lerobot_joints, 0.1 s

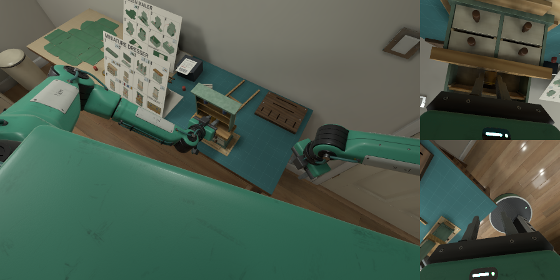R joints 78 47 -114 121 -117 67 -48, 425 -198 209, 1 0 -100, -77 -64 -1, 50. L joints 57 39 -117 101 -33 -57 -61, 575 156 139, 87 -23 -43, 26 97 0, 26. Torso joints 843. Base. Camera 117 20 852, 44 15 -89, 32 -95 0
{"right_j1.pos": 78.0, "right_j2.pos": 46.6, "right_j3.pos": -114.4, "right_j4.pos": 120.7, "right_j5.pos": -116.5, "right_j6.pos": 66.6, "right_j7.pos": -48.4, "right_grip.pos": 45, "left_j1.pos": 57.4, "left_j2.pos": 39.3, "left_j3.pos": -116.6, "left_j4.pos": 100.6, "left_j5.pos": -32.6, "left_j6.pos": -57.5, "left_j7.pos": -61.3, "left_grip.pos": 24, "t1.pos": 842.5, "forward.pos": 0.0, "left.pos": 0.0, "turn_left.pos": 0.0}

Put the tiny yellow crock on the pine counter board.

{"right_j1.pos": 78.0, "right_j2.pos": 46.6, "right_j3.pos": -114.4, "right_j4.pos": 120.7, "right_j5.pos": -116.5, "right_j6.pos": 66.6, "right_j7.pos": -48.5, "right_grip.pos": 45, "left_j1.pos": 57.2, "left_j2.pos": 39.2, "left_j3.pos": -116.6, "left_j4.pos": 100.3, "left_j5.pos": -32.9, "left_j6.pos": -57.4, "left_j7.pos": -61.1, "left_grip.pos": 0, "t1.pos": 842.5, "forward.pos": 0.0, "left.pos": 0.0, "turn_left.pos": 0.0}
